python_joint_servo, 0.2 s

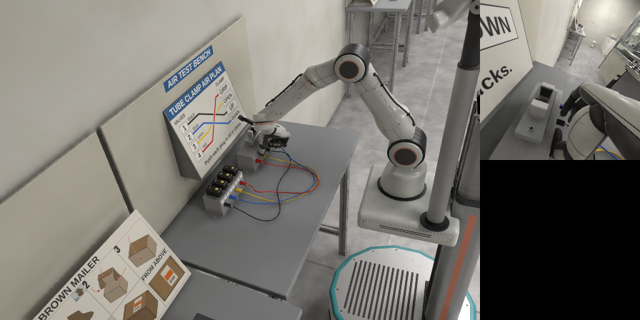R joints -1 27 107 -64 61 123, 642 -125 43, 26 1 -97, -18 -98 -6, 17, tips 25 40 155, 24 94 155, 9 63 102, -14 56 89, -30 55 80. Torso joints 525. Base. Camera 26 1228 1122, 39 -70 -60, -91 -40 -13
arm.servo_j([-0.015, 0.472, 1.860, -1.124, 1.057, 2.148])
arm.gripper.move(0.017)
arm.move_thumb(0.025, 0.040, 0.155)
arm.move_index(0.024, 0.094, 0.155)
arm.move_middle(0.009, 0.063, 0.102)
arm.move_ring(-0.014, 0.056, 0.089)
arm.move_little(-0.030, 0.055, 0.080)
torso.move(0.525)
base.move(0.000, 0.000, 0.000)

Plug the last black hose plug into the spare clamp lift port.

arm.servo_j([-0.005, 0.444, 1.876, -1.110, 1.055, 2.128])
arm.gripper.move(0.038)
arm.move_thumb(0.023, 0.024, 0.157)
arm.move_index(0.020, 0.111, 0.158)
arm.move_middle(0.009, 0.063, 0.105)
arm.move_ring(-0.014, 0.055, 0.091)
arm.move_little(-0.029, 0.054, 0.083)
